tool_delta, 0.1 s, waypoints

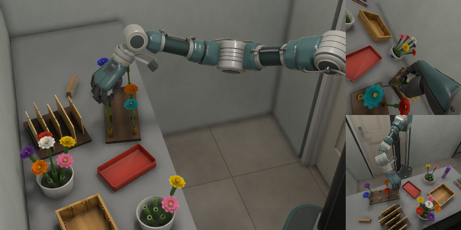R -209 1135 1211, -17 98 9, -68 -5 -73, 6, tips 15 37 124, 21 57 125, 4 58 125, -13 53 122, -28 55 109. Base. Camera 1318, 0 71 71, 100 0 0

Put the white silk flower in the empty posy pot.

R493502464500500500496t499501500i500499499m500498499r500501500l500501500 B500500500
